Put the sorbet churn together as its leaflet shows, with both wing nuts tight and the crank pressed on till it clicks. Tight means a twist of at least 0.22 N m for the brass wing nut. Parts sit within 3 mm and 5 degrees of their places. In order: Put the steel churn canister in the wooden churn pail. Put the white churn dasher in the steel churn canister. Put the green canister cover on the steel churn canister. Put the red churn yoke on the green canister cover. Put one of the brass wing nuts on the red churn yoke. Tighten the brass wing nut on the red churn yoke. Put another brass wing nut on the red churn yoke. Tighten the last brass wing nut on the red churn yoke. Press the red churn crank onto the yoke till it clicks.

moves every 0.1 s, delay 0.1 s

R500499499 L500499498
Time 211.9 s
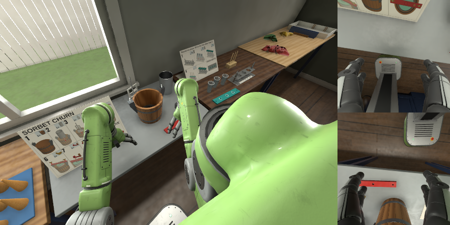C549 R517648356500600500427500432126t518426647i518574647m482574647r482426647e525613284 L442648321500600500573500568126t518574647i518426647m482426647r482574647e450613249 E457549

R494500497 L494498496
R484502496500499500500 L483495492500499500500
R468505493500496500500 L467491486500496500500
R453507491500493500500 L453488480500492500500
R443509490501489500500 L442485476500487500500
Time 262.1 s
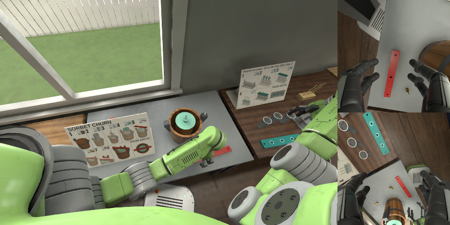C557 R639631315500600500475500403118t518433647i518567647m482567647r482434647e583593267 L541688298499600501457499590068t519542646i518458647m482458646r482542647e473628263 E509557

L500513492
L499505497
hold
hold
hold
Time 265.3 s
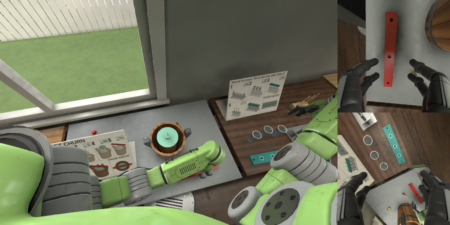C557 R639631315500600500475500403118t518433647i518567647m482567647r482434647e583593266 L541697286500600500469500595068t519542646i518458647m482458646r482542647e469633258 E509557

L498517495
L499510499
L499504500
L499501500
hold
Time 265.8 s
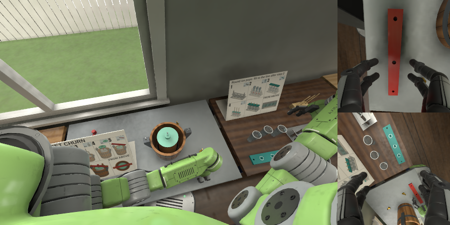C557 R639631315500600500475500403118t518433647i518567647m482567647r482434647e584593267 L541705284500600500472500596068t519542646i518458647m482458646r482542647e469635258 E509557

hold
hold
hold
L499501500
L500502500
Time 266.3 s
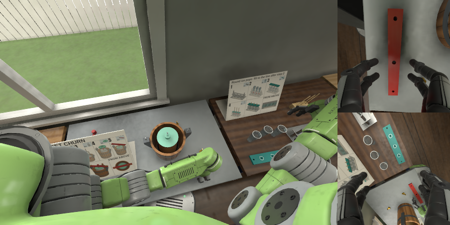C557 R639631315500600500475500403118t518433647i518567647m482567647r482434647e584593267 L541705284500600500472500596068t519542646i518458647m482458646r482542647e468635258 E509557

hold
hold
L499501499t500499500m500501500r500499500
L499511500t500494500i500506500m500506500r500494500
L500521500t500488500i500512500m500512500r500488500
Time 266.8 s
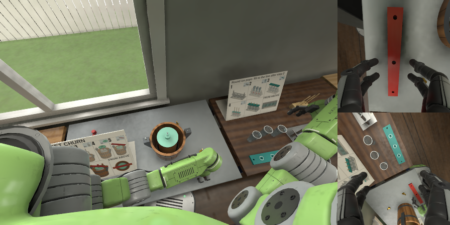C557 R639631315500600500475500403118t518433647i518567647m482567647r482434647e583593267 L541706284500600500472500596067t519541646i518458647m482459646r482541647e469635258 E509557

L500524500t500488500i500512500m500512500r500488500
L500521500t500488500i500512500m500512500r500488500
L499512499t500488500i500512500m500512500r500488500
L499503499t500495500i500505500m500505500r500495500
Lt500494498i500511497m500510497r500490497
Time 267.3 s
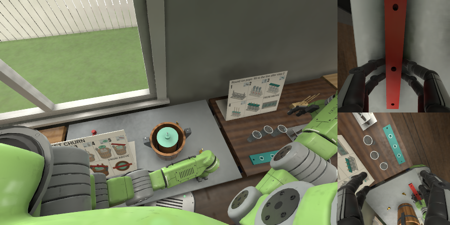C557 R639631315500600500475500403118t518433647i518567647m482567647r482434647e583593267 L542716284500600500472500596033t519524647i518475647m482475647r482525647e471636258 E509557

Lt500483493i500525490m500524490r500476490
Lt500474487i500537481m500537481r500463481
Lt500474488i500538481m500537481r500463481
hold
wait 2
L499489500
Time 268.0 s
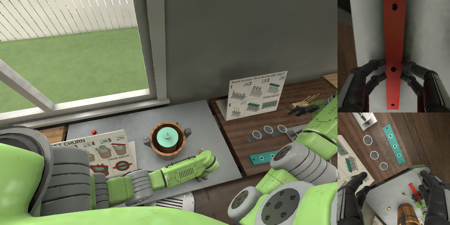C557 R639631315500600500475500403118t518433647i518567647m482567647r482434647e583593267 L542716284500600500472500596029t519522646i518477646m482477645r482522646e470637258 E509557

L497477501
L491462503500501500500
L484450506
L478441509500501500500
L475439511
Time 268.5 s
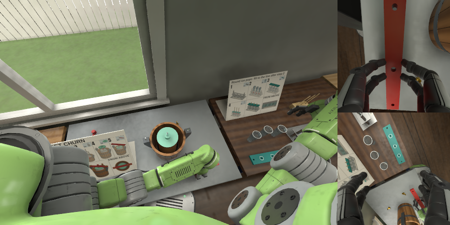C557 R639631315500600500475500403118t518433647i518567647m482567647r482434647e583593267 L537699286501600500473500596029t519522646i518477646m482477645r482522646e466634257 E509557

L473439512500501501500
L472440515500502501500
L469444521e491473499
L467450527500501501500
L464455534500502501500
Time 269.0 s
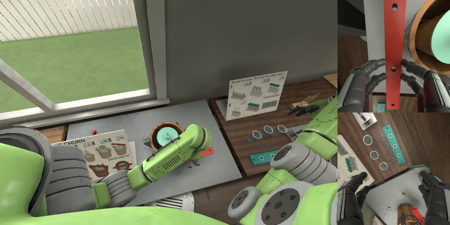C557 R639631315500600500475500403118t518433647i518567647m482567647r482434647e584593267 L522669295501600500475500597029t519522646i518477646m482477645r482522646e458625255 E509557

L462460539
L461465541e502480509
L461472541500501502500e504488512
L467485536e504495513
L474497528
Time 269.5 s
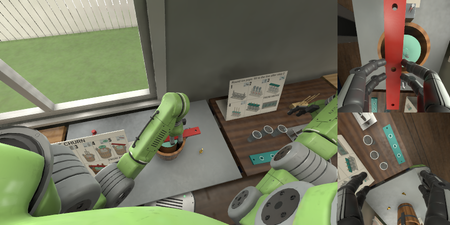C557 R639631315500600500475500403118t518433647i518567647m482567647r482434647e584593267 L503651316501600500477500597029t519522646i518477646m482477645r482522646e457614258 E509557

L484505515
L493507505
L498506499501500500500
L499503499
hold
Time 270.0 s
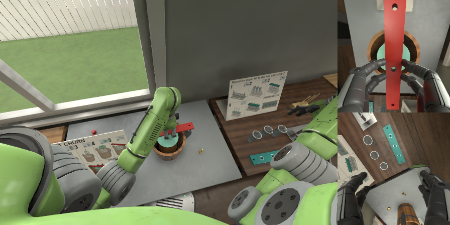C557 R639631314500600500475500403118t518433647i518567647m482567647r482434647e584593266 L498654322500600500477500597029t519522646i518477646m482477645r482522646e457616260 E509557

hold
L499500499
hold
hold
hold
hold
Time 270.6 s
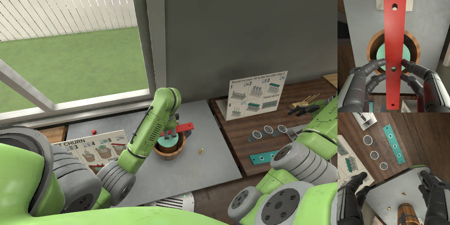C557 R639631315500600500475500403118t518433647i518567647m482567647r482434647e584593266 L498655322500600500477500597029t519522646i518477646m482477645r482522646e457616260 E509557

L499501499
L499503499500500501500
L499504499
L499504499
L499504499
L498504499
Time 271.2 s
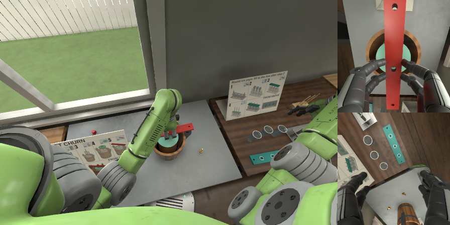C557 R639631315500600500475500403118t518433647i518567647m482567647r482434647e584593266 L498657322499600500477500597029t519522646i518477646m482477645r482522646e457617260 E509557

L498504499
L499504499
L499504499
L499504499
L499505499
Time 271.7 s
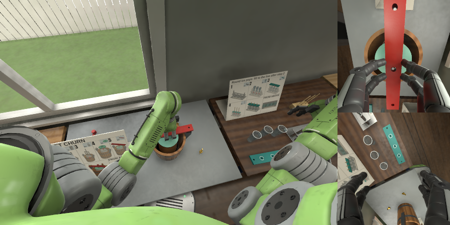C557 R639631315500600500475500403118t518433647i518567647m482567647r482434647e584593266 L498660322499600500477500597029t519522646i518477646m482477645r482522646e457619260 E509557

L499504499
L499504499
L498504499
L498504499
L499504499
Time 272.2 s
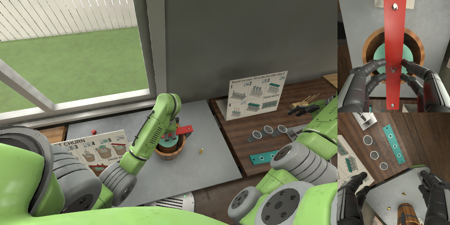C557 R639631315500600500475500403118t518433647i518567647m482567647r482434647e584593266 L498663322499600500477500597029t519522646i518477646m482477645r482522646e457621260 E509557

L499504499
L499503499
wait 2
Lt500480491i500531486m500531486r500471487
L499498499t500492497i500513496m500512496r500488496
L499488499t500501500i500500501m500500501r500500501
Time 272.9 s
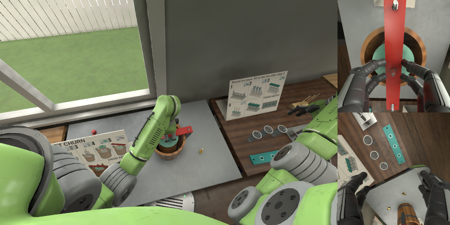C557 R639631315500600500475500403118t518433647i518567647m482567647r482434647e584593266 L498665322499600500477500597030t519522646i518477646m482477645r482522646e457623260 E509557

L500478499t500501500i500499500m500499500r500501500
L504471497t500501500i500498500m500499500r500501500
L511472493500498500500t500501500m500499499r500501499
L526482485500494500500t500503500i500497500m500498500r500503500
L540496476500489500500m500498500r500503500
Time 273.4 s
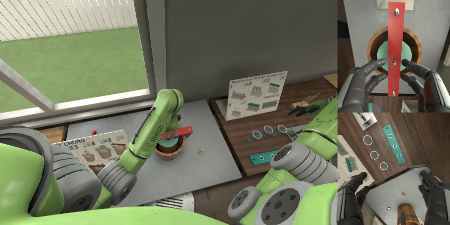C557 R639631315500600500475500403118t518433647i518567647m482567647r482434647e584593267 L501654321500600501476499597034t519524646i518474646m482475646r482524646e458616261 E509557

L549513470500484500500t500502501m500498501e514506502
L552527468500481499500r500502501
L551539473500480498500e518517503
L549546481500479498500t500501500
L545553493500478498500
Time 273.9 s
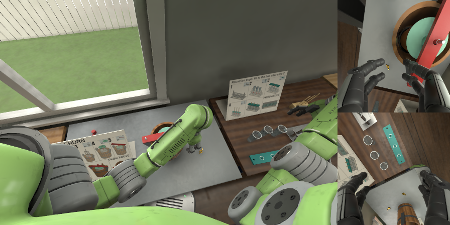C557 R639631315500600500475500403118t518433647i518567647m482567647r482434647e584593267 L525663307498600501450499587039t519527647i518472646m482472647r482528647e466620262 E509557

L541556504500479498500
L536558514500481498500
L531556520500484497500
L523549519501489497500
L515540513501494497500
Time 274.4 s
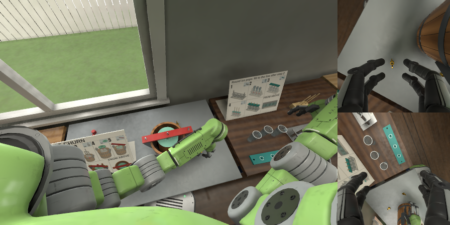C557 R639631315500600500475500403118t518433647i518567647m482567647r482434647e583593266 L546692310498600499423499564040t519528647i518472646m482472647r482528647e482629270 E509557

L506527506
L500515502
L498507500
hold
hold
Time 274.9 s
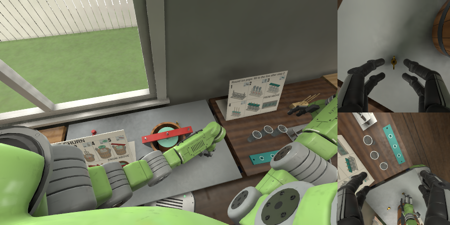C557 R639630315500600500475500403118t518433647i518567647m482567647r482434647e583592266 L551705314500600500420500560040t519528647i518472646m482472647r482528647e486630273 E509557

hold
L499510500t500495500i500505500m500505500r500495500
L499520500
L498522500t500495500m500505500r500495500
L499517500t500495500i500504500m500505500r500495500
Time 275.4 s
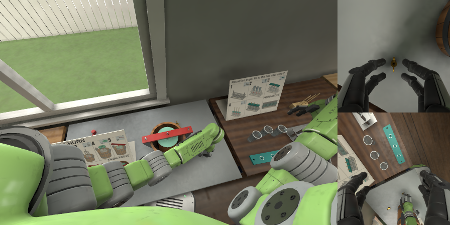C557 R639630315500600500475500403118t518433647i518567647m482567647r482434647e583592266 L551709314500600500420500560033t519525647i518476646m482476647r482525647e486631273 E509557

L499510500t500495500i500504500m500505500r500495500
Lt500495500i500504500m500505500r500494500
L499499499t500495500i500504500m500505500r500494500
Lt500495500i500504500m500505500r500494500
Lt500495500i500504500m500505500r500494500
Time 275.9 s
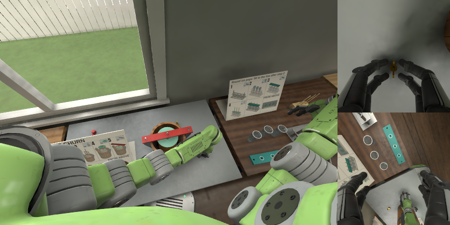C557 R639630315500600500475500403118t518433647i518567647m482567647r482434647e583592266 L551714314500600500420500560020t519517647i518481646m482483647r482517647e487631274 E509557

Lt500495500i500504500m500505500r500494500
Lt500495500i500504500m500505500r500494500
Lt500495500i500504500m500505500r500494500
Lt500495500i500504500m500505500r500494500
Lt500495500i500504500m500506500
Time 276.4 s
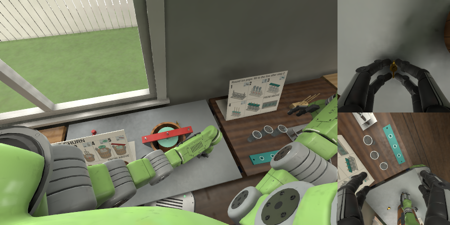C557 R639630315500600500475500403118t518433647i518567647m482567647r482434647e583592266 L551714314500600500420500560006t519509647i518487646m482490647r482509647e487631274 E509557

Li500505500m500501499r500499499
Lt500497498i500504498m500506497r500493496
Lt500491495i500513493m500516492r500483491
Lt500485492i500521489m500524488r500475487
Lt500484491i500523488m500526486r500474486
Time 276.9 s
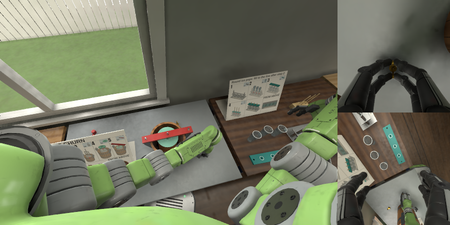C557 R639630315500600500475500403118t518433647i518567647m482567647r482434647e583592266 L551714314500600500420500560000t519506646i518490646m482491647r482507647e487631274 E509557

hold
L499498500
L499489500
L499478499500498500500
L498463500500492500500
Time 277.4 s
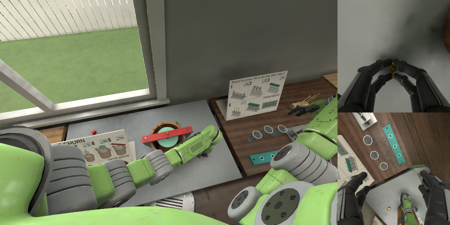C557 R639630315500600500475500403118t518433647i518567647m482567647r482434647e583592266 L551713314500600500420500560000t519504646i518490646m482492647r482506647e487631274 E509557

L497450501500486500500
L496441502500476500500
L495437502500468500500
L493435504500462500500
L489435507500460500500
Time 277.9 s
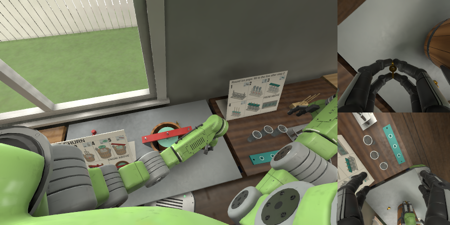C557 R639630315500600500475500403118t518433647i518567647m482567647r482434647e583592266 L549687315501600501405501531000t519504646i518490646m482492647r482506647e484629272 E509557

L481438511500459500500
L472444515500459500500
L463454518499461500500e487475506
L458464520499466500500e482473503
L460480517500476501500e482479500
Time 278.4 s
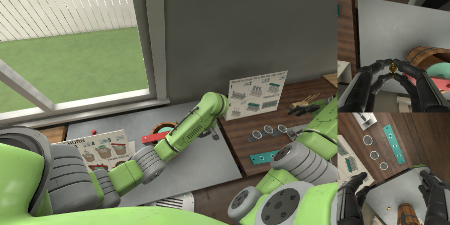C557 R639631315500600500475500403118t518433647i518567647m482567647r482434647e583593266 L538657322502600502408503460000t519504646i518490646m482492647r482506646e480620274 E509557

L468494513500486501500e486488499
L481504507500493501500e492495499
L492507502e497499500
L498506500
L499503499
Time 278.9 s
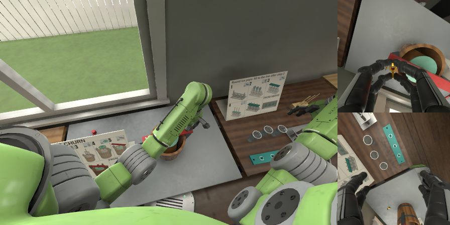C557 R639631315500600500475500403118t518433647i518567647m482567647r482434647e584593266 L526654328502600502421503439000t519504646i518490646m482492647r482506646e473615274 E509557

L499501499
L498501499
hold
hold
hold
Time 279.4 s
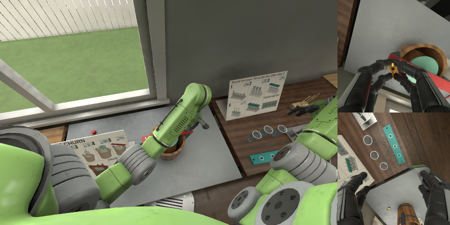C557 R639631315500600500475500403118t518433647i518567647m482567647r482434647e584593266 L525655328501600503421503439000t519504646i518490646m482492647r482506646e473616273 E509557

hold
L499500498
L499501498501500501500
L499503498
L498504498
L498504498
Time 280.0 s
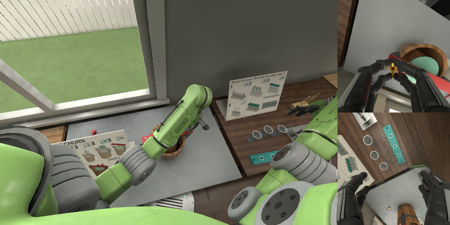C557 R639631315500600500475500403118t518433647i518567647m482567647r482434647e583593266 L525656328500600503421502439000t519504646i518490646m482492647r482506646e473616273 E509557

L499504499
L499504499
L499504499
L498503499
L499503499
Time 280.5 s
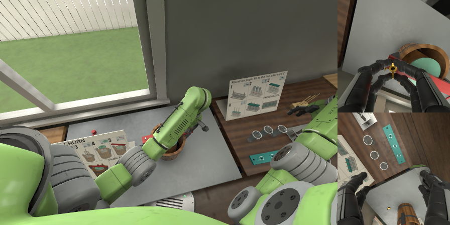C557 R639631315500600500475500403118t518433647i518567647m482567647r482434647e584593266 L525659327500600503421502439000t519504646i518490646m482492647r482506646e473618273 E509557

L499503499500513501500
L499501499500535502500
L499500499500551502500
L499500498500556502500
L499500498500557502500
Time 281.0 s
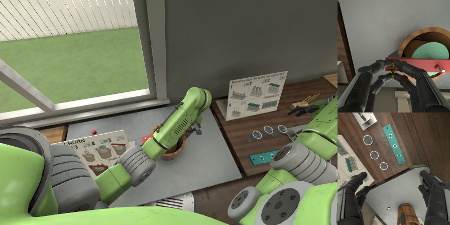C557 R639631314500600500475500403118t518433647i518567647m482567647r482434647e584593266 L525660328500600503401500487000t519504646i518490646m482492647r482506647e473616272 E509557

L499500498500558502500e498488498
L499500497500558502500
L498500497500557502500
L498500497500557502500
L498500497500557502500e500496500
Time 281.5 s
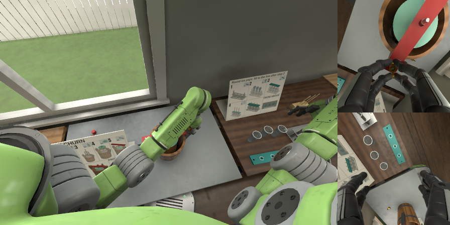C558 R639631314500600500475500403118t518433647i518567647m482567647r482434647e583593266 L525660328500600504439497580000t519504646i518490646m482492646r482506647e471611271 E509557

L498500497500557502500e501499501
L497500497500557503500e501501501
L497500497500557503500
Re501499501 L497500497500557503500e501501501
L496500497499557502500
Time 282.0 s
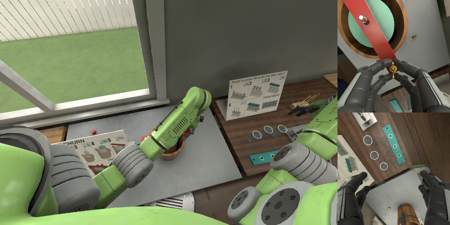C558 R639631314500600500475500403118t518433647i518567647m482567647r482434647e583593266 L525659328500600504538496592000t519505646i518491646m482493646r482506647e471609271 E509557

L496500498500557503500
L496500498500557503500
L496500498500557503500
L496500499500545502500
L496500499501523501500
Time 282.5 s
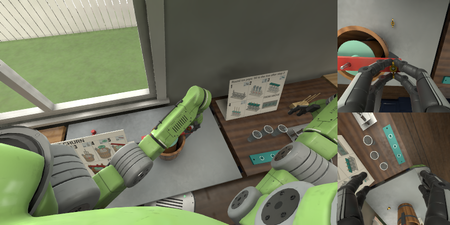C557 R639630314500600500475500403118t518433647i518567647m482567647r482434647e583592266 L525659327500600502599500515000t519505646i518491646m482493646r482507647e470606271 E509557

hold
hold
L496502499t500488494i500517492m500518491r500480491
L496500499t500496498i500506497m500506497r500493497
L496495499500498501500t500501500i500499500m500499500r500501500e502502502
L496490499499496500500t500501500e503501504
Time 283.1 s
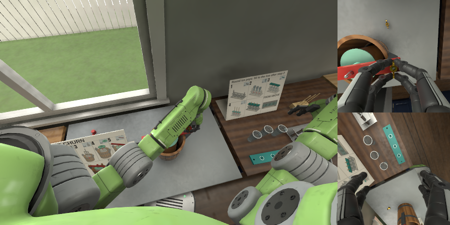C557 R639630315500600500475500403118t518433647i518567647m482567647r482434647e583592266 L525659328500600503600500503000t519507647i518491646m482493646r482508647e470605271 E509557

L497488500499491500500t500500499i500497500m500498500r500500499
L498489499498483500500t500500499i500497500m500497500r500500499
L498495499499468500500t500503499i500495500m500495500r500505499
L499498499500456500500t500505500i500496501r500505500
L499499499500450500500i500498501m500497500
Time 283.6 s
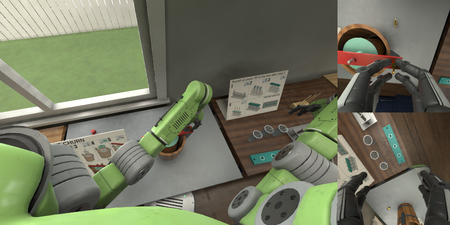C557 R639629315500600500475500403118t518433647i518567647m482567647r482434647e584591266 L525654328500600500593500538008t519511646i518487646m482489646r482512647e472605273 E509557

L499499499500449500500i500500501r500501500
L499500500500449500500
L499500499500449500500
L499500499500449500500
L499499499500449500500
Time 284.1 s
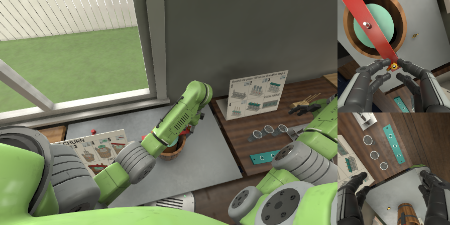C557 R639629315500600500475500403118t518433647i518567647m482567647r482434647e584591266 L525654327500600500525500597012t519514646i518486647m482486646r482514647e473610274 E509557

L499499499500449500500
L498500499500449500500e501506502
L499499499501449500500
L499499499501449500500e501500501
L499499499500449500500e500498500
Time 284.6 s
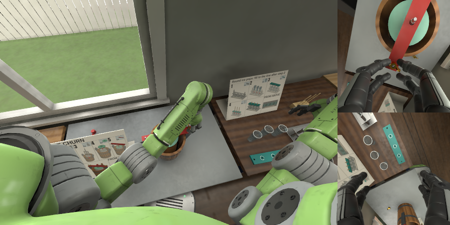C557 R639629315500600500475500403118t518433647i518567647m482567647r482434647e583591266 L525654328500600500437500577012t519514646i518486647m482486646r482514647e474614274 E509557

L498500499500449499500e500498500
L498500499500449499500
L499500499500452500500e501499501
L499500499500470500500i500499500
L499499499500489500500
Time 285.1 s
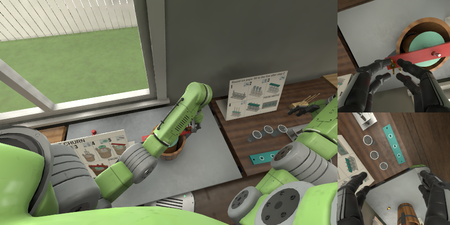C557 R639631315500600500475500403118t518433647i518567647m482567647r482434647e584592266 L525655328500600500400500500011t519514646i518487647m482486646r482514647e474615274 E509557

hold
L499499499
L499501499
L500507499500498500500
L500511500500500499500
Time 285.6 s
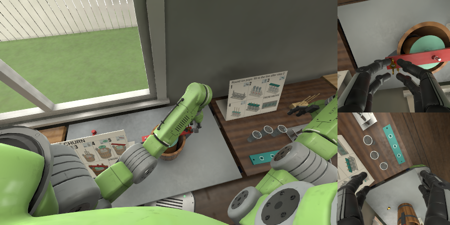C557 R639631315500600500475500403118t518433647i518567647m482567647r482434647e583592266 L525656328500600500400500496012t519514646i518486647m482486646r482514647e474615274 E509557

L500509500500520499500
L500503500500543500500
L499500499500555500500
L499499498500557500500
L498499498500557500500e498487498
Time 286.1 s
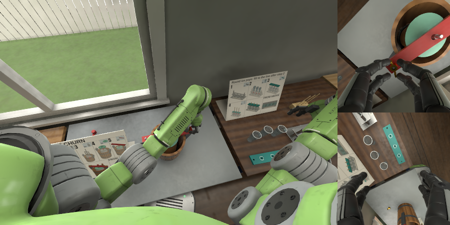C557 R639631315500600500475500403118t518433647i518567647m482567647r482434647e583592266 L526659328500600500415500553013t519514646i518485647m482486646r482515647e473615274 E509557

L499499499500557500500
L499499499500557499500r500498499
L499499499500557499500
L498499499500557500500i500502499r500497499e500496500
L498499499501557500500
